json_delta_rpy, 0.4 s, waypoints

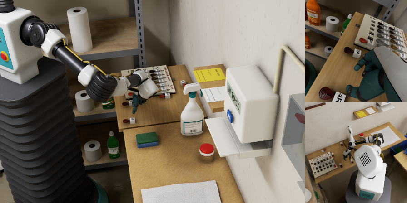R 289 -381 875, -16 25 -95, 77 64 4, 22, tips 15 21 125, 15 73 125, 6 43 74, -10 40 66, -21 39 59. Base. Camera -986 -1447 2092, 65 49 -58, 57 -82 -5

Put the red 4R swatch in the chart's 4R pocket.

{"arm": {"position": {"x": -40.6, "y": -20.8, "z": -8.1}, "rotation": {"roll": 2.1, "pitch": 1.2, "yaw": -0.7}, "thumb": {"thumb_x": -0.1, "thumb_y": -0.1, "thumb_z": 0.0}, "index": {"index_x": -0.5, "index_y": -0.1, "index_z": 0.8}, "middle": {"middle_x": -0.1, "middle_y": 0.6, "middle_z": -0.4}, "ring": {"ring_x": 0.0, "ring_y": 0.0, "ring_z": 0.1}, "little": {"little_x": 0.6, "little_y": 0.3, "little_z": -0.8}}, "base": {"forward": 0.0, "left": 0.1, "turn_left": 0.0}}
